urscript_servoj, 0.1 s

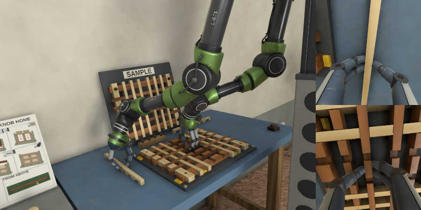R joints -56 4 72 -38 -63 -104, 366 94 34, -3 0 -100, -99 12 3, 11, tips 0 -14 145, 12 14 146, -12 14 146. L joints 13 10 63 -42 -64 -93, 496 386 21, 1 0 -100, 12 99 0, 12, tips 0 15 145, 12 -14 147, -12 -14 146. Torso joints 784. Base. Camera -251 863 494, 70 -67 -25, -70 -70 -8
servoj([-0.9688, 0.0761, 1.2620, -0.6682, -1.0939, -1.8086]) # right
rq_move(234) # right
set_thumb([0.000, -0.014, 0.145]) # right
set_index([0.012, 0.014, 0.146]) # right
set_middle([-0.012, 0.014, 0.146]) # right
servoj([0.2269, 0.1673, 1.1036, -0.7392, -1.1169, -1.6289]) # left
rq_move(231) # left
set_thumb([0.000, 0.015, 0.145]) # left
set_index([0.012, -0.014, 0.147]) # left
set_middle([-0.012, -0.014, 0.146]) # left
set_torso([0.784])
set_base([0.000, 0.000, 0.0000])

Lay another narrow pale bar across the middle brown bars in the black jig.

servoj([-0.9674, 0.0754, 1.2611, -0.6691, -1.0914, -1.8083]) # right
rq_move(255) # right
set_thumb([0.000, 0.000, 0.139]) # right
set_index([0.012, 0.001, 0.141]) # right
set_middle([-0.012, 0.001, 0.141]) # right
rq_move(255) # left
set_thumb([0.000, -0.001, 0.138]) # left
set_index([0.012, -0.001, 0.141]) # left
set_middle([-0.012, -0.004, 0.142]) # left
set_base([0.000, 0.000, 0.0006])
